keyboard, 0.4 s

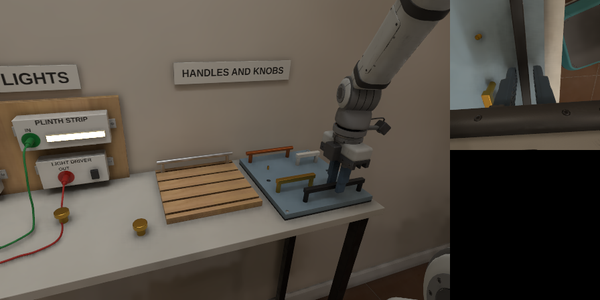R 281 359 570, -1 100 1, 32 1 -95, 21. Camera 412, 1 43 90, 100 -3 0

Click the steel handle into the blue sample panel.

> r13 z11
